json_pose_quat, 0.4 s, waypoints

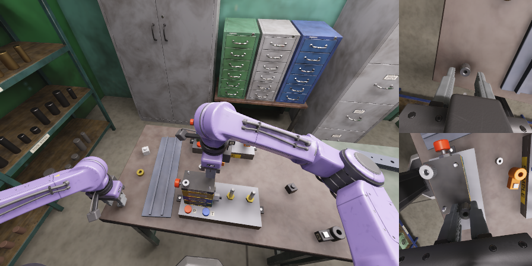R 386 -9 215, 0 0 -100, 100 -10 0, 19. L 327 326 47, 0 0 -100, 5 -100 0, 37. Base. Camera 129 7 670, 67 5 -74, 8 -100 0
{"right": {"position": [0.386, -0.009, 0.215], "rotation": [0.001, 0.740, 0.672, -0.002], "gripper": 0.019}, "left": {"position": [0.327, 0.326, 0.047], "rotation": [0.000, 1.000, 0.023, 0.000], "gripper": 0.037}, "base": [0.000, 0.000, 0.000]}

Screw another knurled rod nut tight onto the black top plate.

{"right": {"rotation": [0.001, 0.540, 0.842, -0.001], "gripper": 0.000}}
